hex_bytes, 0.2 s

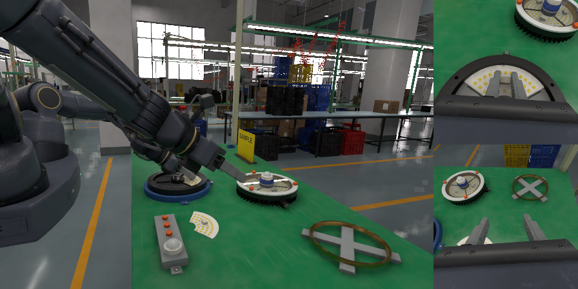R 34 179 523, 70 59 41, 50 0 -86, 64. L -90 338 915, 75 62 25, 32 0 -95, 19. Base. Camera 385, 1 22 97, 100 -3 0

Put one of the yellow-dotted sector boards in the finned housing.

8008008008008008006B0800800800805808804B5B800800800
